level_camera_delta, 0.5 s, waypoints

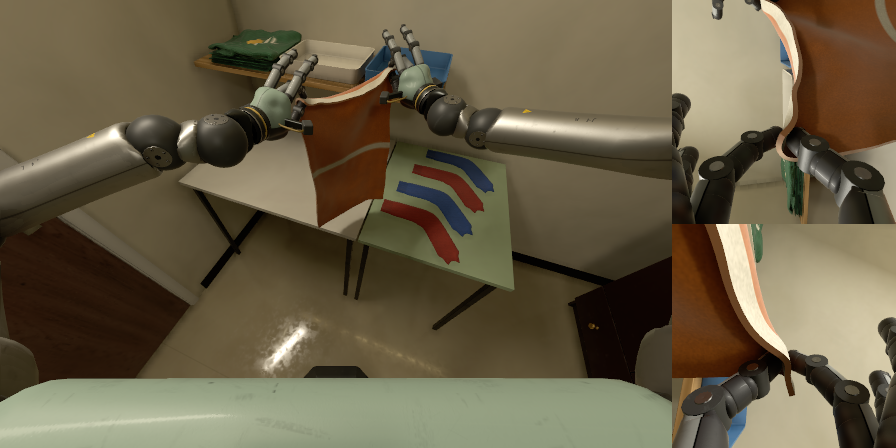R 147 240 685, -35 -4 94, -11 -99 -8, 0, tips 0 -10 145, 23 78 145, 0 7 148, -23 78 145. L -76 243 524, 43 14 89, -13 99 -10, 0, tips 0 10 146, 23 -78 145, 0 -6 148, -23 -78 145. Base. Head 0 53. Camera 1544, 0 80 60, 100 0 0

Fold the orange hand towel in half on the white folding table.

R500500500t500533478i500500500m500451458r500500500 L500500500500500500501t500466477i500500500m500548458r500499500 B539486544 E499500
